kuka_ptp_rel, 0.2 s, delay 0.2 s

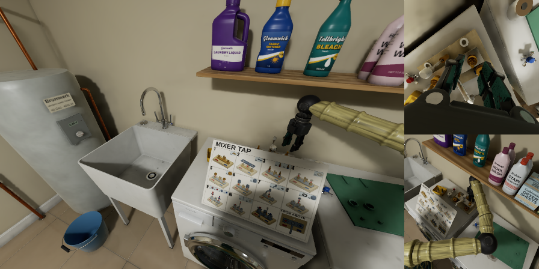R joints 111 75 74 100 -84 -93 -81, 684 -549 1004, -1 0 -100, -97 -26 0, 40. Torso joints 610. Base. Camera 138 -11 1477, 83 -9 -56, -11 -99 0

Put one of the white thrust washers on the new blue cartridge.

PTP_REL {A1 -1.75, A2 -0.19, A3 1.76, A4 -1.06, A5 -0.47, A6 0.17, A7 19.23}
